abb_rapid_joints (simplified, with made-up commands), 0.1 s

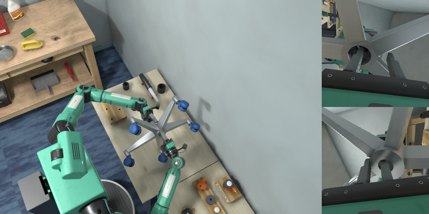R joints 31 15 -33 98 -68 52 25, 571 64 313, 1 99 15, -1 15 -99, 21. L joints 48 50 -63 96 -1 53 -18, 573 118 310, 0 -96 29, 3 29 96, 52. Torso joints 712. Base. Camera 182 -493 1781, 28 41 -87, 86 -51 4
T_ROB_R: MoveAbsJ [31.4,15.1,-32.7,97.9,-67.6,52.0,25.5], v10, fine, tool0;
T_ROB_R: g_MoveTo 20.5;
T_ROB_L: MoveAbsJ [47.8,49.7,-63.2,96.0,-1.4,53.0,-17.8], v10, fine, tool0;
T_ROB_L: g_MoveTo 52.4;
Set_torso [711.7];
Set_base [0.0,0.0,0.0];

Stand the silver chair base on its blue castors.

T_ROB_R: MoveAbsJ [31.0,14.7,-32.3,97.9,-66.9,51.8,24.8], v60, fine, tool0;
T_ROB_R: g_MoveTo 8.8;
T_ROB_L: MoveAbsJ [48.0,49.1,-63.2,96.7,-1.7,51.7,-17.7], v80, fine, tool0;
Set_base [0.0,0.1,0.0];
